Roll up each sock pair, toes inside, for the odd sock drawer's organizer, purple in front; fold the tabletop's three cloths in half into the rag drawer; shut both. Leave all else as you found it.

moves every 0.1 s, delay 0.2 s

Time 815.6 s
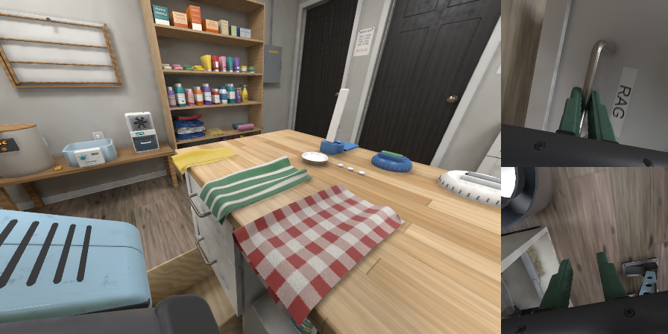C525 R574645140500600500418500443031e567526097 L378706307546560565551422536010e390605281 E555525

E503501
E519511
E547528
E575545
E588553
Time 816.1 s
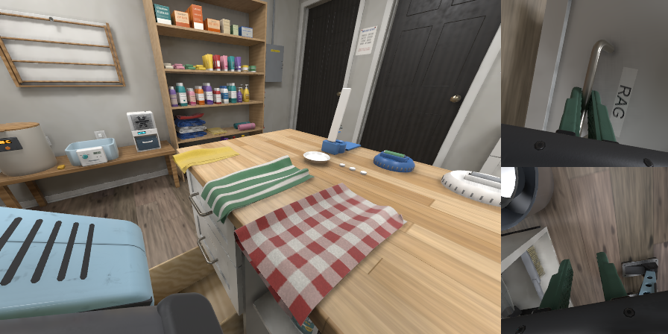C526 R571644137500600500416500446031e562526095 L382705312549561563553422534010e392605285 E557526

E579547
E551531
hold
hold
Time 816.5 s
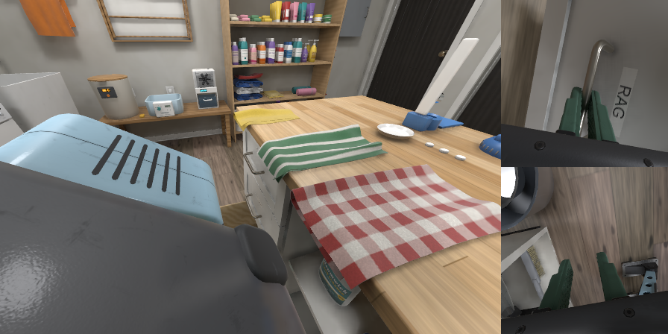C538 R537639120500600500403500477031e514521083 L417701348567561543561422514010e418600320 E577538

hold
hold
hold
hold
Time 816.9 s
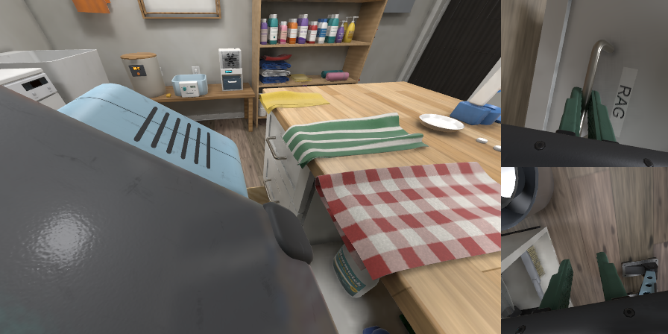C540 R531639119500600500402500483031e506520083 L424700353569561539562422511010e423599324 E580540

L500506496
L500505497500501502504
L500504498
L500504499499501501514
L499503499
L499499501501500500507
L496495499
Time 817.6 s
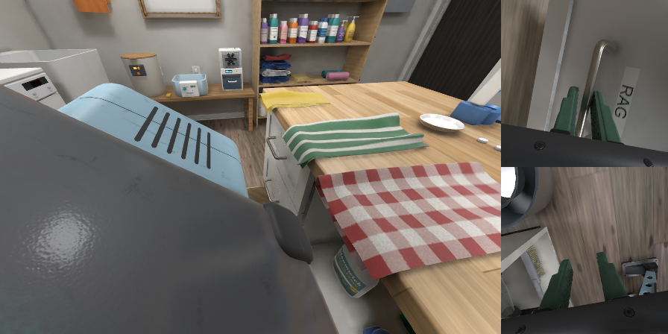C540 R531638118500600500402500483031e506520083 L424701352569562538563423512024e423599324 E580540

L494493497
L492491496
L491490495
L491485496499500502500
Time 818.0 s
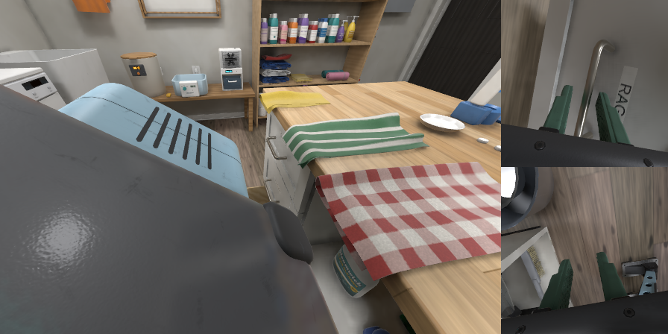C540 R531638118500600500402500483031e506520083 L422698351569561539563423511031e422597325 E580540

L491479496499500503500e498475527
L492473497499500504500
L493470496499500505500
L494468497499501506500
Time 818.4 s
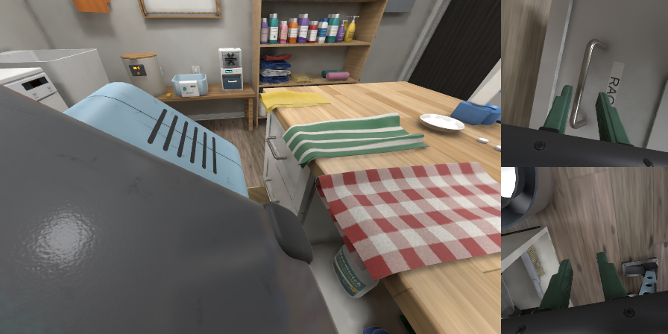C540 R531638118500600500402500483031e506520083 L418692350567563538565425512031e420591332 E580540

L496468498499500506503
L500466500500500507500
L503465501500500507500
L505464501500499508500
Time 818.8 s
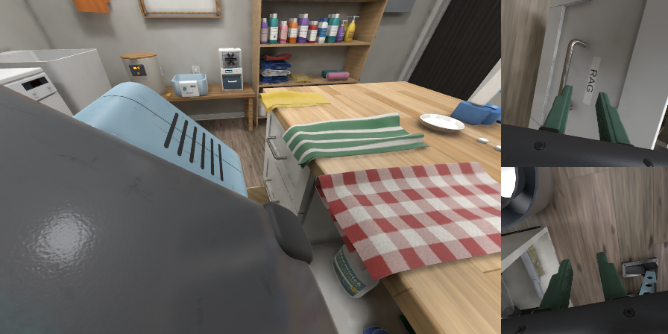C540 R531638118500600500402500483031e506520083 L415678349561570538571431513034e422576346 E580540

L505463501500499508500
L505463502500499508500
L505464502500499508500
L509467502499499508500
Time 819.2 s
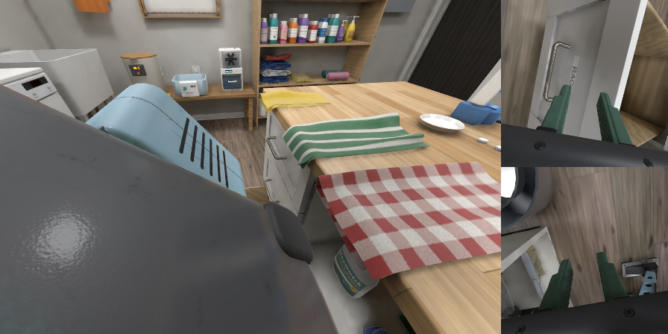C540 R531638118500600500402500483031e506520083 L417662349551577539579441514034e430562357 E580540

L514470504499499508503
L521475506500500508500
L527480507500500508500
L531482508499500508500
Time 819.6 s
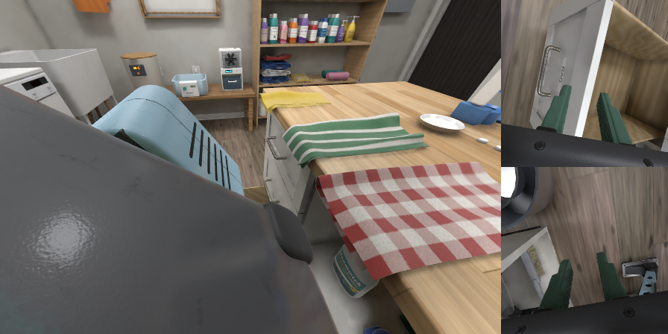C540 R531638118500600500402500483031e506520083 L422646351538584539587453516037e448547367 E580540

L531483508499500508500
L531482508500500509500e542470502
L531482508500499509500
L531482508499499508500
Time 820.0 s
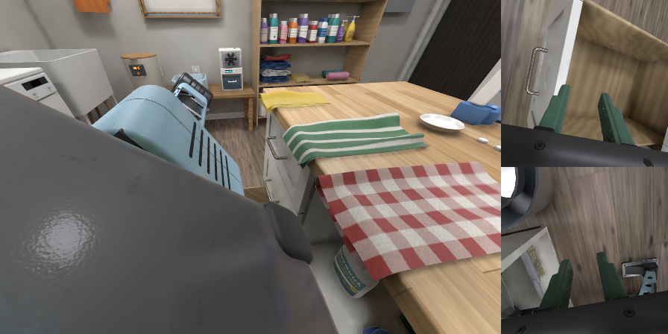C540 R531638118500600500402500483031e506520083 L435638354527588538592465516037e466536370 E580540

L531484508499500508503
L533485508499500507500
L534486507499500506500
L534487507499500506500
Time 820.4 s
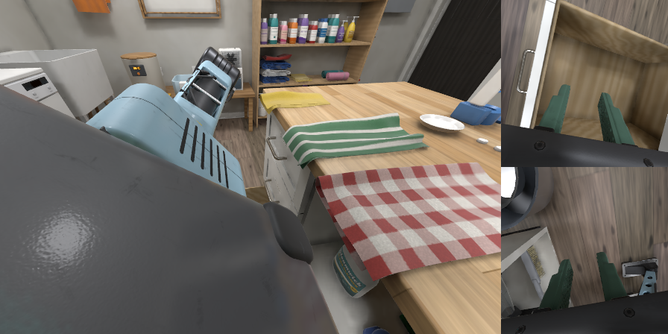C540 R531639118500600500402500483031e506521083 L449631358515591538596477517040e486522366 E580540

L534488507499500506500e541472476
L535488507499500506500e537471473
L533488507499500506500e523468474
L527489507499500505500e509470479
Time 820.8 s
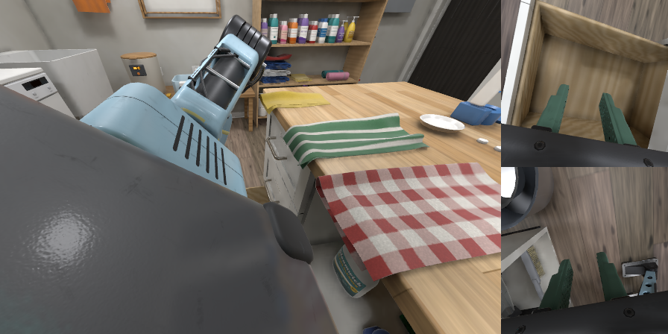C540 R531639118500600500402500483031e506520083 L462626361508593536597485518040e499512359 E580540

L518493505499501503500e501479487
L510497502e500490493
L504499501500500500500e500497498
L500500500e498499501
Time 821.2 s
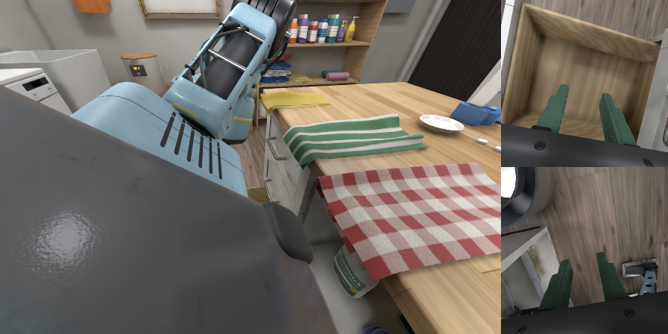C540 R531639118500600500402500483031e506521083 L474622364501594535598492517040e505499350 E580540

hold
hold
hold
R500498500 L500497500e496496500
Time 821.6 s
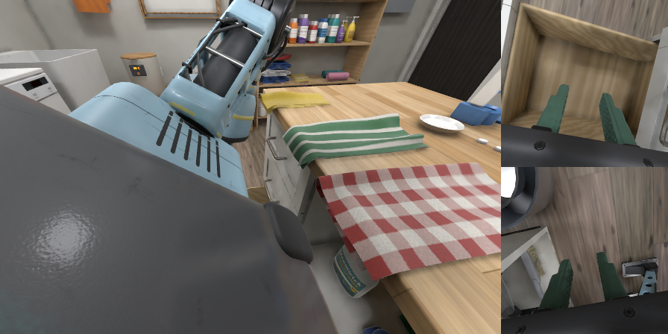C540 R531639118500600500402500483031e506521083 L475622364501594535598492517040e505499350 E580540

R500494500500500499500e502492501 L500493500e488489502
R500489500e503487501 L500490500e483483503
R500485500e502484500 L500486501e482480503
R500482500e500482499 L500482500e483477503
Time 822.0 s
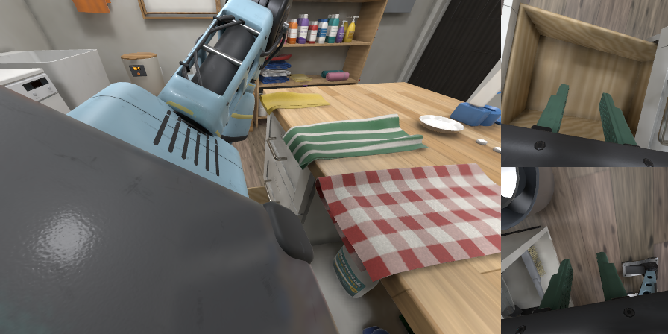C540 R531639119500600500402500482031e508519083 L475622364501594535598492517040e501497351 E580540

R500479500e498480499 L500479500e484475502
R501476500e498476500 L500475500e485471499
R501473500e498473501 L500473500e485469496
R500476500e497476500 L500475500e488473497
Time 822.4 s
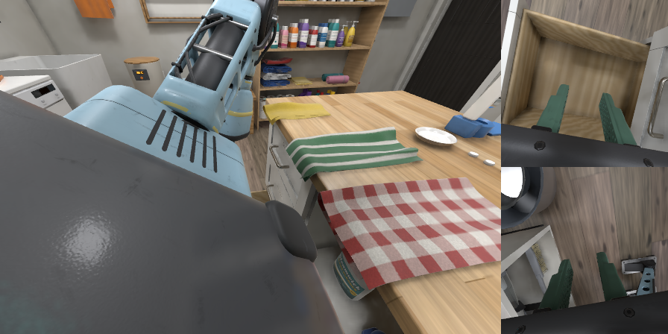C540 R535640119501600500402501482031e511520084 L479623364501594535598492517040e497495351 E580540

R500480500e497481499 L500479500e492478500
R500479500e497481499 L500479501e492478500
R500478500e497480499 L500479500e492478500
R500479500e497480499 L500479500e493478500
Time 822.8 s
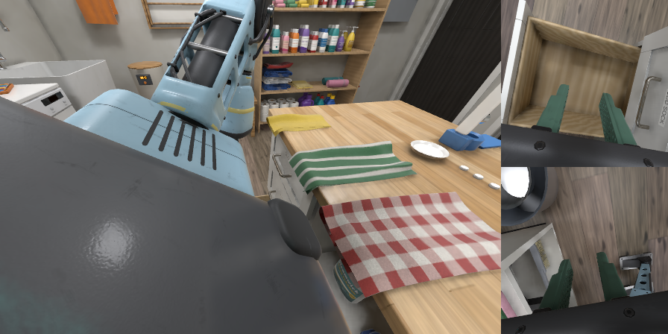C540 R538640120501600500402501482031e513521084 L482622365501594535598492517040e496495351 E580540

R500479500e497480499 L500478500e493477499
R500480500e497481499 L500480500e494479500
R501479500e497481499 L500480500e494479500
R501478500e497479500 L500478500e494477499
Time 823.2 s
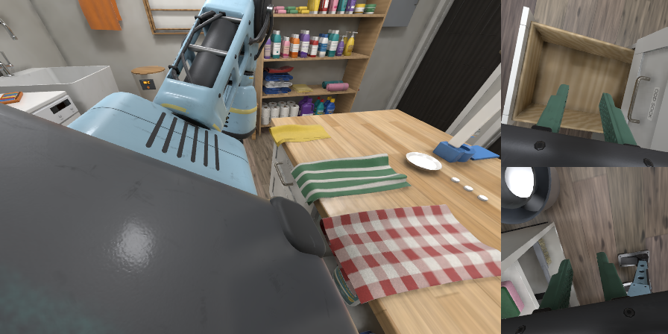C540 R541640120500600500402500482031e515523084 L485623365501594535598492517040e496495351 E580540

R500478500e497479500 L501477500e494476498
R500479500e497480500 L501479500e494479499
R500479500e498480500 L500479501e494479499
R500480500e498481499 L500480500e495479499
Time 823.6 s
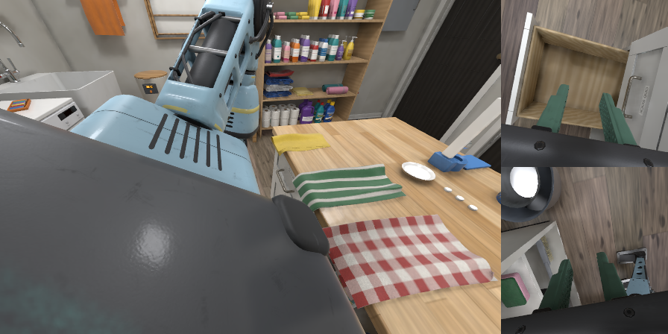C540 R544640121501600500402501482031e516523085 L488623366501594535598492517040e496494351 E580540

R500479500e497480500 L500479500e495479499
R500478500e497479500 L500478500e495478499
R501478500500500499500e497479499 L500478500e495478499
R500480500e497481499 L500479500e495479500
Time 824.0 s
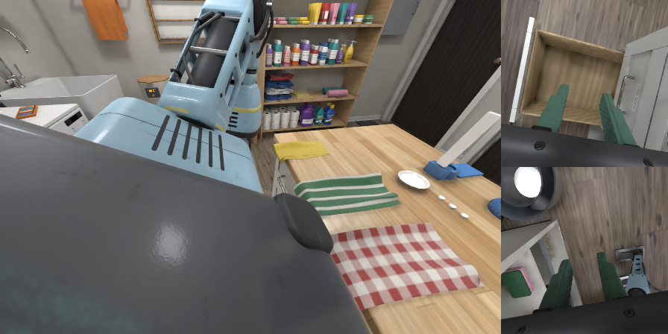C540 R547640121501600500402501482031e517523085 L491623366502594535598492517040e496493351 E580540

R500478500e497480499 L500478500e494478499
R500477500e497480499 L500478500500500499500e494478499
R500478501e497481499 L500478500e494478499
R500480501e496483498 L500479500e495479500
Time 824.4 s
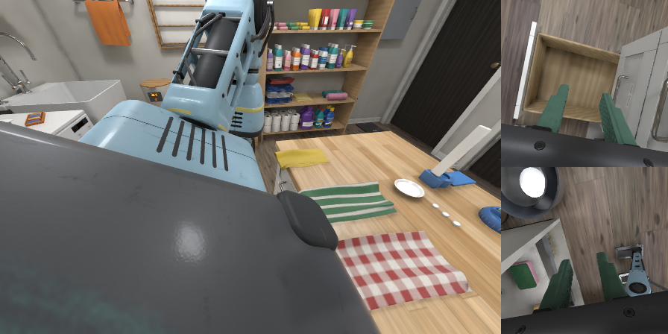C540 R550641122501600500402501482031e519524085 L493624367502594535598492517040e496493351 E580540

R500479500e495483498 L500479500e494479500
R500480499e495485498 L500481500e494481501
R500481500e495486497 L500482500e494482502
R499484500e494490496 L499483500500500501500e494484504
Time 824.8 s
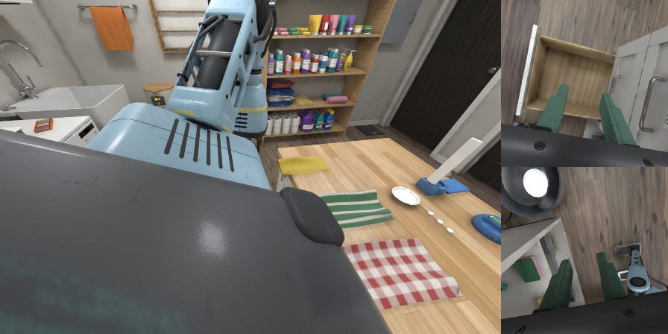C540 R553641122501600500402501482031e520527085 L497624368502594535598491517040e497494352 E580540

R499488500500500501500e493495495 L499487500e494487505
R499492500e495498497 L499492500e495492504
R499497500 L499496500e497497502
R499499500 Le498499500
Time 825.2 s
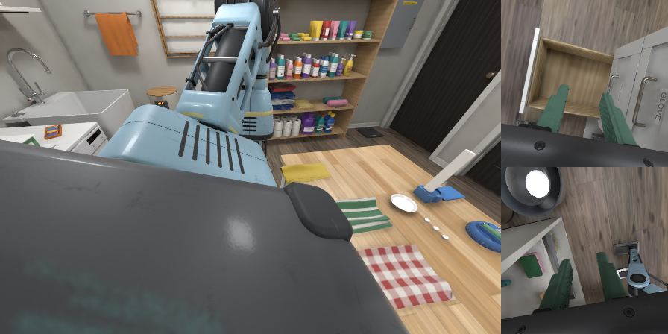C540 R558645123501600500402501482031e523533085 L502628368502594535598492517040e499499354 E580540

L500499500500500500500
R500499500500500500500
L501499500
hold
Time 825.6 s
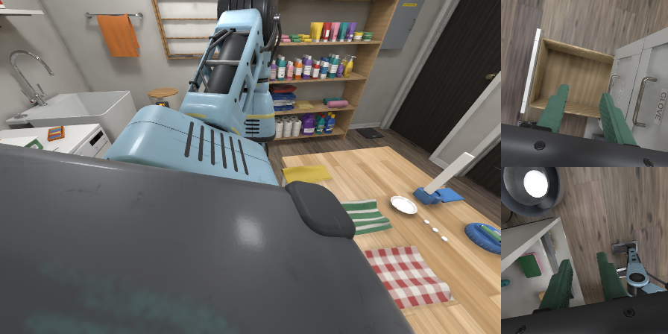C540 R558646123500600500402500482031e523535084 L502629369501594535598492517040e500500355 E580540

E492503
E470513
E445524
E430531
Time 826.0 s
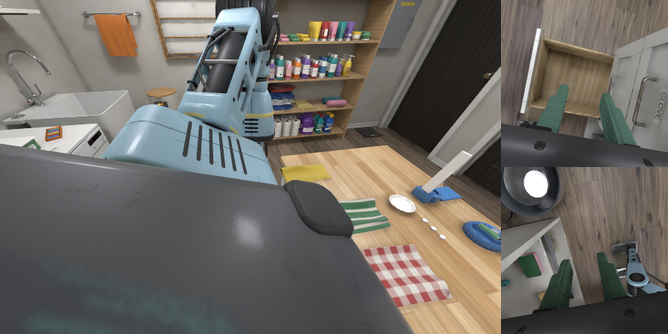C540 R560646124500600500402500481031e526535085 L500629369501594535598492519040e498500355 E579540

E439527
hold
hold
hold
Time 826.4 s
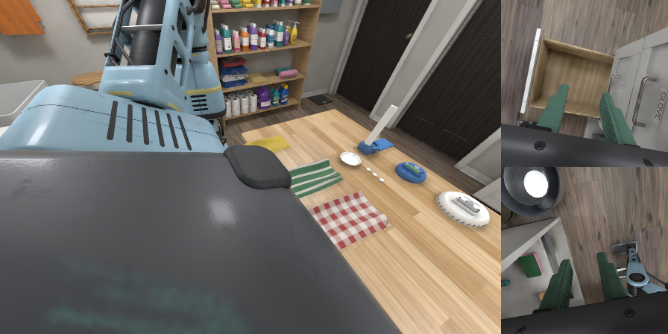C547 R586644146500600500411500454031e564532099 L461626365491594534589492545040e463497351 E563547

hold
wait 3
E493501
E471502
E439503
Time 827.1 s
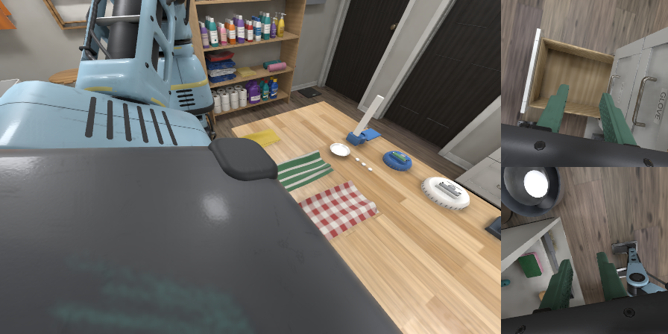C548 R588643148500600500412500453031e567532100 L459626364491594533588492547040e461497350 E562548

E407504
E388505
E386506
E402505
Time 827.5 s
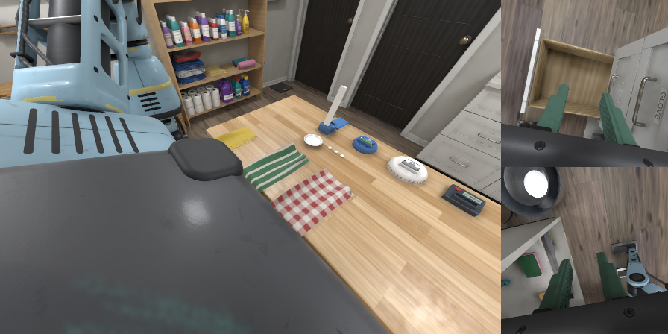C549 R607643175500600500428500431031e599532123 L424626348482594530572492569040e430497335 E546549

E433504
hold
hold
hold
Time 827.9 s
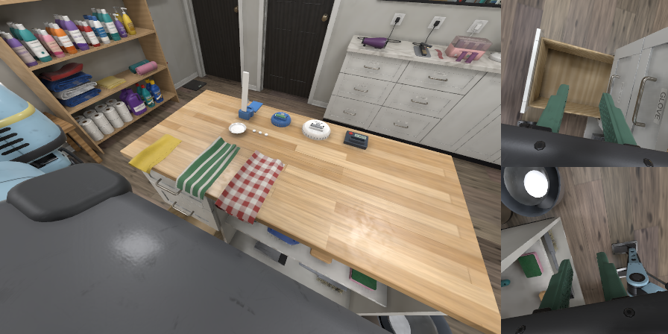C550 R620643220500600500460500408031e633531170 L384625309472594520540492591040e394496300 E524550

hold
hold
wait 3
L500501500500501500500
L501503501501502499500
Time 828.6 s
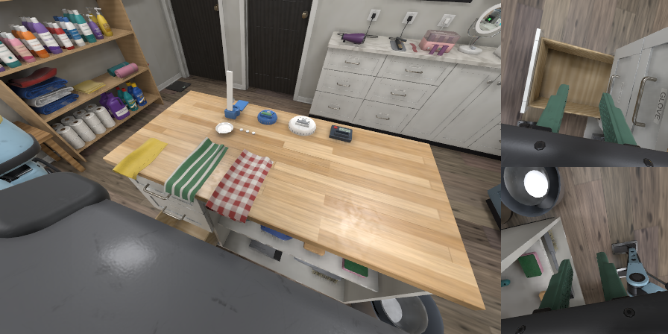C550 R620643224500600500463500407031e634531173 L382625306471594520537492592040e392496297 E522550

L501505502502503498500
L502507502503504497500
L504509503503506497500
L506510504504507496500
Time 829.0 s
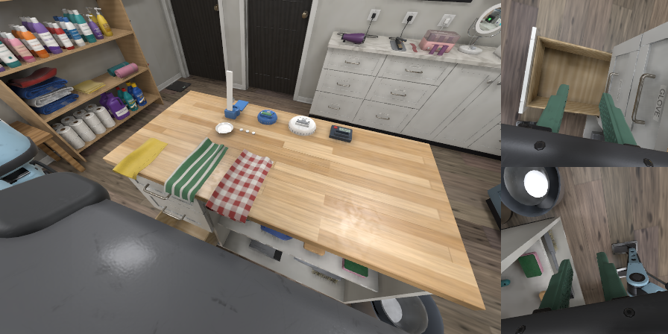C550 R620643224500600500463500407031e634531173 L383627307475594523541489590040e388499295 E522550

L508512504505508495500
L512515505506510495500
L515516506507511495500
L520516507509512493500e473529482
